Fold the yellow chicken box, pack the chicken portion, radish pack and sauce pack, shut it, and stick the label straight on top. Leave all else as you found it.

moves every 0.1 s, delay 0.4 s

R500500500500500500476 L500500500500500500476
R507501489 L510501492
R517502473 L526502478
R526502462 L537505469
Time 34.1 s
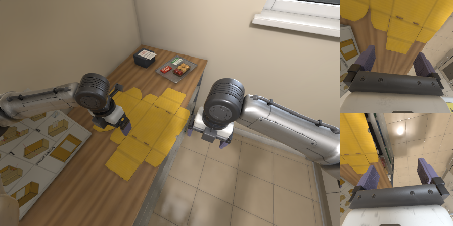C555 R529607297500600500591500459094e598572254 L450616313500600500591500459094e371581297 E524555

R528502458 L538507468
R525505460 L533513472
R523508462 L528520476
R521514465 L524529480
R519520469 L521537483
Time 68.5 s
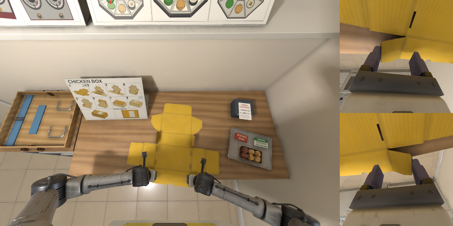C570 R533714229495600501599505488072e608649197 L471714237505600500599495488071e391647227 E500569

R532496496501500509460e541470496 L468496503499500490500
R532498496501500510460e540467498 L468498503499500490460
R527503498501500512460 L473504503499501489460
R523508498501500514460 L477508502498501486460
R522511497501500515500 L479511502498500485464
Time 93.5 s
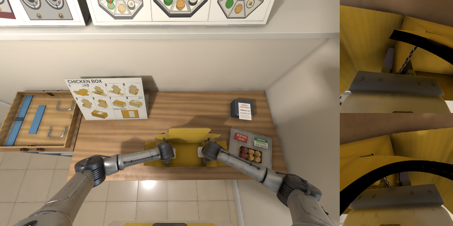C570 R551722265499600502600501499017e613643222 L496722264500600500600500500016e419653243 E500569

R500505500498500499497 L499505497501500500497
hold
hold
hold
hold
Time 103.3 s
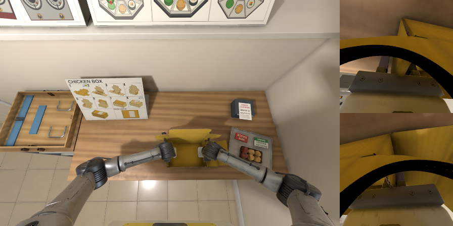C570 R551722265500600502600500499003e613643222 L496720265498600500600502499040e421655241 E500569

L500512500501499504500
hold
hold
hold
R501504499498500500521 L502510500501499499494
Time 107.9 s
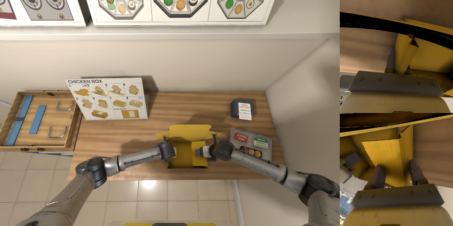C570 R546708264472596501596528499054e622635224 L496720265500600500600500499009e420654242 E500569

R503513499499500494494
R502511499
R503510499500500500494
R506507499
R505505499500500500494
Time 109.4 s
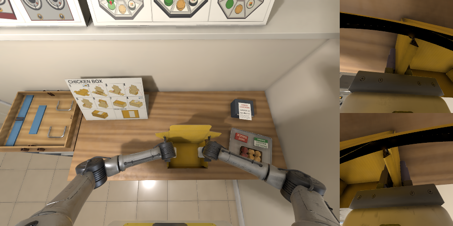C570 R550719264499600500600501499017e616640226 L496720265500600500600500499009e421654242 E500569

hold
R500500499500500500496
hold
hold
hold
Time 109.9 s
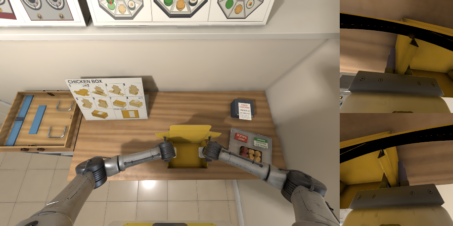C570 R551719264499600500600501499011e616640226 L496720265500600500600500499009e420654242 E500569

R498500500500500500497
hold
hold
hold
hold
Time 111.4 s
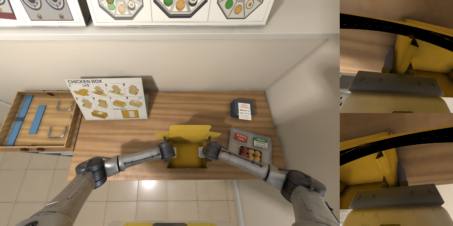C570 R551720264500600500600500499009e616640226 L497720265500600500600500499017e420654241 E500569

hold
R501513499500500498500e496503504
R503513499500500495500 L498503499500500501500
R504513499500500493500
R504513499500500492500
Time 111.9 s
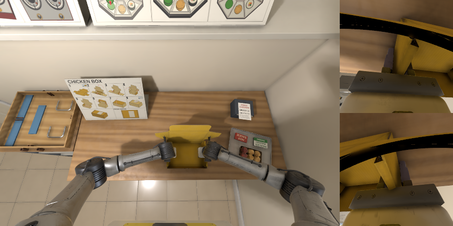C570 R551721264499600500600501499034e615641226 L497720265501600500600499499017e420654241 E500569

R503513499500500492500
R502513499500500494500
hold
hold
hold
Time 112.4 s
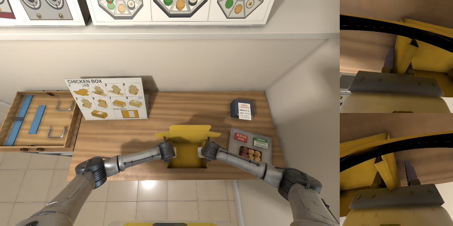C570 R553720264510599500599490499040e614641228 L497720265500600500600500499017e420654241 E500569

hold
R498492499500500502500 L499481499501500501519
R498472499500500505500 L498460499
R501458499500500506500 L496454500499499499500
R506456499500501506540 L493460501496498496500
R513465496500507505540 L489470499492497492500e478491502
R522476492500514502540 L486479498488496489500
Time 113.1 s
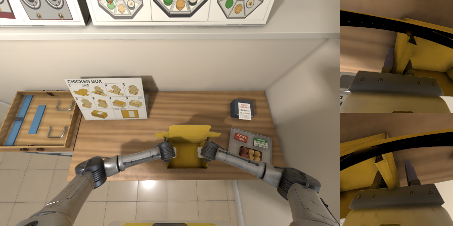C570 R552717264507600500600493499041e617639228 L496714264500600500600500499017e418654242 E500569

R530483490500517500540 L483483498487496488500
R539487491500519498538 L479484498487496487500
R546491493500520496500e527469484 L475483498487497487500
R500500500500500500500 L500500500500500500495
R500502501500500500500 L499501502501500500500
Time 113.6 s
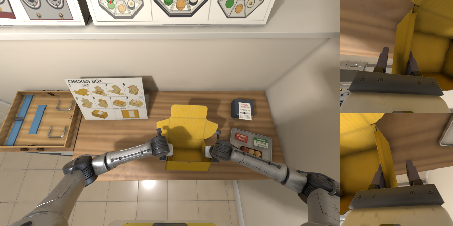C570 R558697260496600500599504484083e628629222 L492696263516598485599485506040e408650242 E500569

L498500501
L498499501500499497497
hold
L499501501500500499500
hold
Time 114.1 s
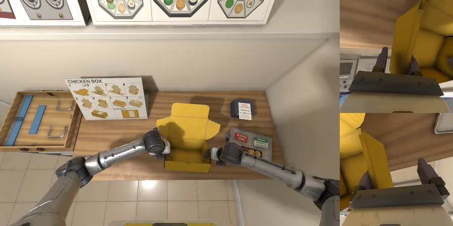C570 R559694258492600500598508480094e631626220 L493693262522595480597479509039e407650242 E500569

R502503502501501499500 L498503502501500500500
R504507504502501499500 L497506504502500500500
R505511506504500498500 L498511505504500500500
R506515509507500498500 L499515506507500499500
R505516509510500498500 L499516506511499499500
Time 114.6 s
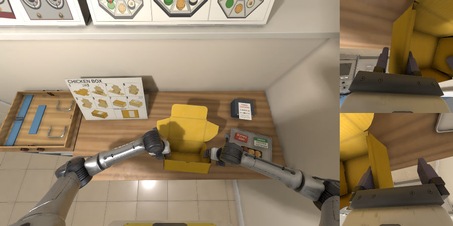C570 R559694258492600500597508478094e631626220 L493693263524595480597478509037e406650241 E500569

R505515508513499498500 L499516505513499499500
R506514507516499497500 L499515503515499498500
R506513507517500497500 L499514502517499498500
R505511505517500497500 L498512500518498499500
R505510505518499497500 L498511500518498499500
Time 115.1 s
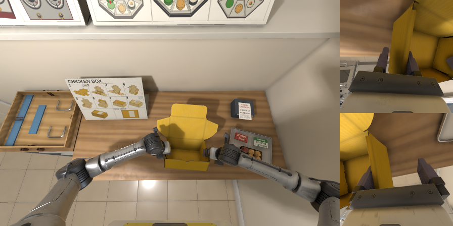C570 R559701262493599515598510481094e630629217 L494701266525597495597476508037e406651238 E500569

R505509503517499497500 L499511499517499499500
R505509502516500497500 L499511497516499499500e496503482
R505509500515500498500 L499511495515499498500
R504509499513500498500 L498510495513500499500
R504508499511500498500 L498510494511500499500
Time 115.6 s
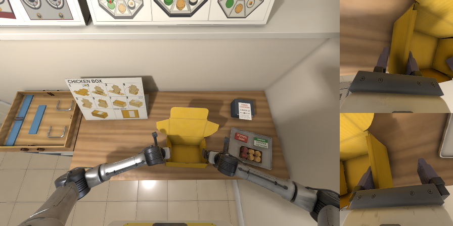C570 R560707264495590544599512488094e628632209 L494707266527593526596472503037e405654228 E500569

R504507499510500498500e496505491 L498509495510499499500
R504506499508501498500 L498508495508499500500
R504504499505501498500 L498506497505500500500
R503503500503501499500 L498504498503500500500
hold
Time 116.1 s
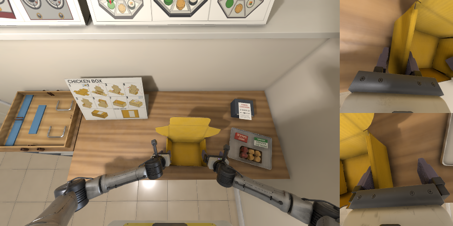C570 R561711264495577563599512493094e626635201 L495712264528584547595469498037e405656219 E500569

R503502499
hold
R503502499500501498495 L497504499500501501497
R502502499497500498500 L497504499498501502497
R500503499493500498500 L497505499495501504500
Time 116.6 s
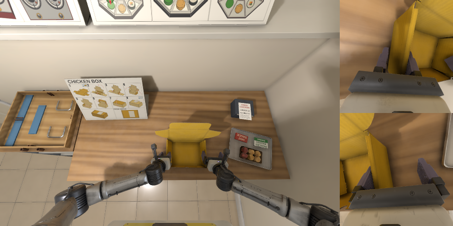C570 R561711263495574568599512493094e625636199 L495713263529581551595468497037e405657216 E500569

R498504500490500498500 L498505500494501505500
R498505500489500498495 L498504501493501505495
R497504501489500498500 L499504502492501505496
R497503501489500498495 L498504502492501505496
R496503501489500498500 L499504502492501505500
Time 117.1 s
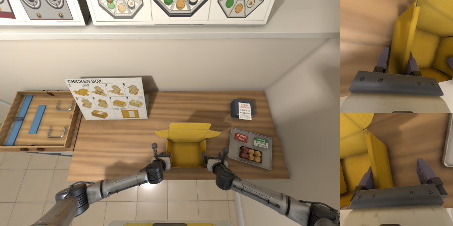C570 R559712263496580560599510494086e625636202 L495713263526585545596472497033e406657218 E500569

R497503500489500498495 L499504502492501505497e506499514
R496502501489499498500 L500503502492501505500e507499514
R496502501489499498495 L500503502492501505500
R496503500490499499500 L500503502492501505500
R496503500490499499495 L500502501492501505496
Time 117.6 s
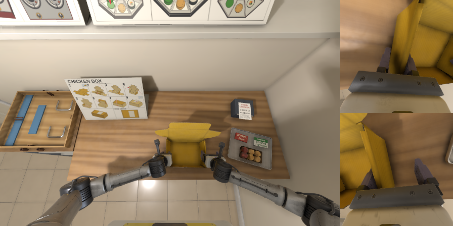C570 R557714263497590543600506493077e624636209 L495715263519593532598481498027e409657224 E500569

R496503500490499499500 L500502501492500504500
R496502500490499498495 L500502501493501504497
R496502500489499498500 L501502501493501505500
R496503500489499499495 L500502501492501505500
R496503500490499499500e494501515 L500502502492501504500
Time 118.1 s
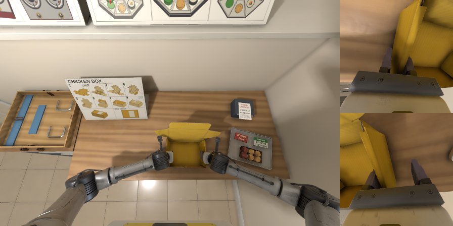C570 R555715263498597525600503494063e622637216 L495716264511598518599489499020e413657230 E500569

R496503500490499499495 L500502502493501504496
R496502501491500499500 L500502501494501504500
R497502500493500499495 L500502501495501503500
R496503500495499499500 L500501501496500502500
R496503501498500500495 L500502502498500501495
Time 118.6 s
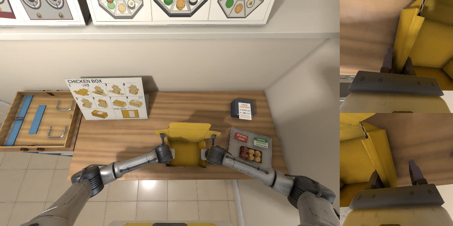C570 R553716263500600507600500495052e619639223 L496717265504600506600496498016e418657234 E500569

R497503501500500500500
R499502499500500500495 L500502500500500500497
L500502500
R501501500500500500495 L500503500501499500497
hold
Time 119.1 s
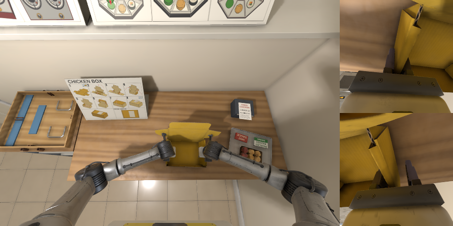C570 R551718264501600500600499496039e616640225 L496717265501600500600499497010e420657236 E500569

R501501500500500500495
hold
R501500499500500499495 L500503500500499500497
hold
R501500500500500500495
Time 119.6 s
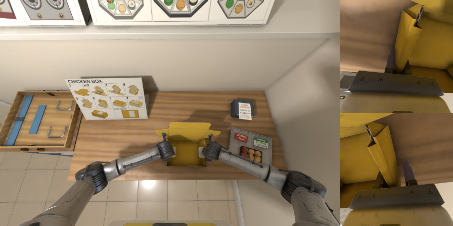C570 R551718264500600500600500496028e616640225 L496718265500600500600500497009e420657236 E500569

hold
R502500500500500500495
hold
R502500500500500499496
hold
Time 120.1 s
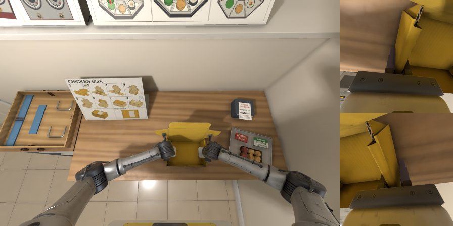C570 R551718264500600500600500496015e616640225 L496718265500600500600500497008e421657236 E500569

R503500500500501499497
hold
hold
hold
R503500500500500500497
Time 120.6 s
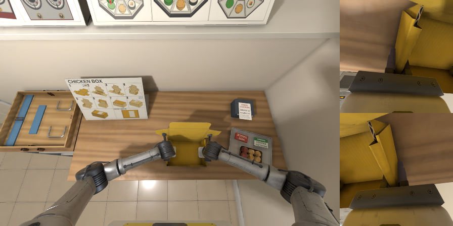C570 R551718264501600500600499496009e616641225 L496718265500600500600500497009e421657236 E500569

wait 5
L499503500
R503500501
R503500501500501500500 L499503501
hold
R503500501
L499503501
R503501502 L499503502
hold
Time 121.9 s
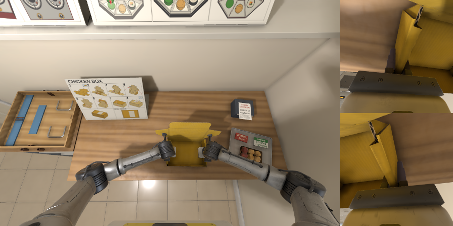C570 R551718264500600500600500496009e616641226 L496718265500600500600500497009e421657236 E500569

L499504502500500499500
R502502501 L499506502
R502504501 L499508501
R502507501 L499510501
R502509501 L499512501
R502511501 L499514501
R502513501 L499516501500499499508
R502514501500501499508 L499516501e501501501
R502515501 L499515500
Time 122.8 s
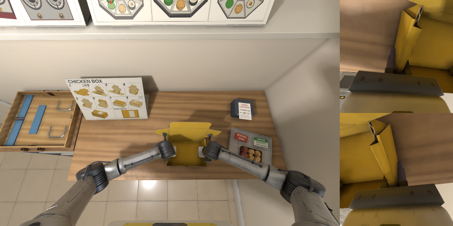C570 R551719264500600500600500496009e616641226 L496718266500600500600500497009e421657237 E500569

hold
L498511499500500499500
hold
R502511500
hold
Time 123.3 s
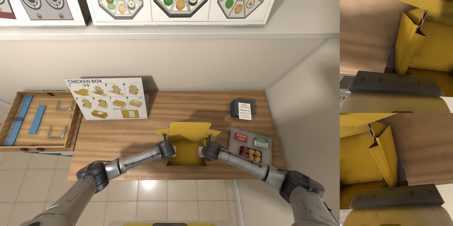C570 R551720264500600500600500496010e615641226 L496720266500600500600500497009e421656237 E500569

hold
hold
hold
R502511500 L499511500
R502512500 L499512500
